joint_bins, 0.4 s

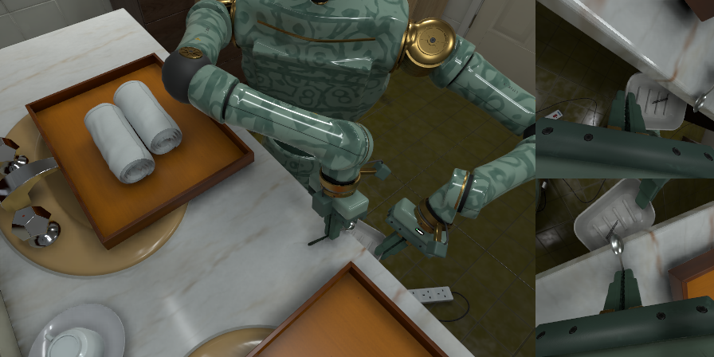R joints 124 -6 -99 80 -114 89 -76, 554 124 823, 22 10 -97, 67 71 23, 3. L joints 72 68 -56 121 -119 77 7, 538 241 757, 27 -42 -86, -36 -88 32, 3. Torso joints 118. Camera 886 72 1437, -56 -14 -82, -25 97 1

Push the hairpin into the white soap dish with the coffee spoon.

131 128 130 127 130 131 126 0 125 133 129 131 131 125 128 0 128
